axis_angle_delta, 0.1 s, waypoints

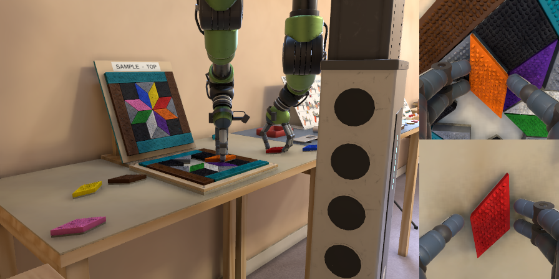R 249 -497 14, 0 0 -100, -100 1 0, 51, tips 0 -35 146, 12 34 147, -12 33 147. L 316 -207 35, 0 -1 -100, -54 84 -1, 37, tips 0 27 145, 12 -27 147, -12 -27 147. Base. Camera -226 751 303, 51 -84 -20, -85 -52 0

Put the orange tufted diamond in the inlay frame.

right position: 0.0 0.0 0.0; rotation: 0.83 0.40 0.40 0.3; gripper: 4.7; thumb: 0.0 0.4 0.0; index: 0.0 -0.4 0.0; middle: 0.0 -0.5 0.0
left position: 0.0 0.0 -0.1; rotation: 0.94 0.34 0.07 0.1; gripper: 2.2; thumb: 0.0 -0.7 -0.1; index: 0.0 0.6 -0.1; middle: 0.0 0.6 -0.1
base: 0.0 0.0 0.0
